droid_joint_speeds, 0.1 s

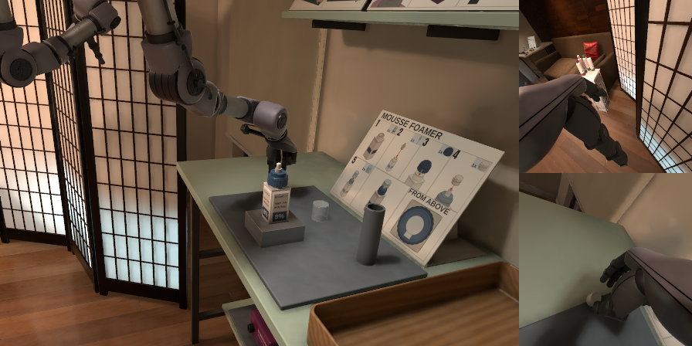R joints 16 -1 59 5 -38 -11, 556 -244 65, 1 0 -100, 99 13 1, 35, tips 15 22 124, 23 72 126, 5 72 126, -11 40 66, -27 38 59. L joints 3 7 117 -35 -106 95, 409 416 344, 34 7 -94, 21 -98 0, 96, tips 15 12 123, 26 -105 124, 5 -106 125, -16 -106 122, -40 -102 103. Torso joints 716. Base. Camera -448 -784 495, 80 48 -36, 53 -85 6

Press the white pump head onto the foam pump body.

[0.00, 0.00, 0.00, 0.00, 0.00, 0.00, 0.64, 0.000, 0.000, 0.000, 0.000, 0.000, 0.000, 0.000, 0.000, 0.000, 0.000, 0.000, 0.000, 0.000, 0.000, 0.000, 0.00, 0.00, 0.00, 0.00, 0.00, 0.00, 0.00, 0.000, 0.000, 0.000, 0.000, 0.000, 0.000, 0.000, 0.000, 0.000, 0.000, 0.000, 0.000, 0.000, 0.000, 0.000, 0.000, 0.000, 0.000, 0.00]
